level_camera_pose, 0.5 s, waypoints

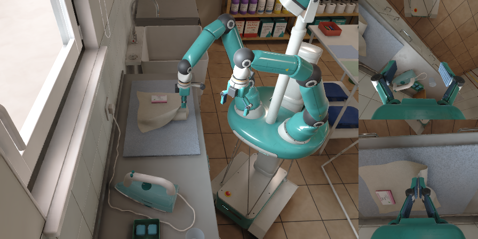R 31 975 1140, -1 100 -1, 5 -1 -100, 2. L 229 755 860, 0 100 0, 74 0 -67, 96. Camera 1080, 1 69 72, 100 -1 0
R508744535499600499505499400002 L557689465500600500574500433096

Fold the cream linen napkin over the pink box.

R507743561500600500505500400004
